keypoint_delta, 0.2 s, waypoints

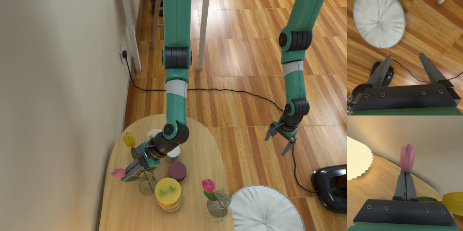R -177 759 296, -71 64 -30, -46 -10 88, 2. L 421 925 495, -2 100 -9, -58 6 81, 80. Base. Camera 991, -2 81 58, 100 2 0

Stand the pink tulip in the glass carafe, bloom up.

R490465491498500504502500496 L500500500
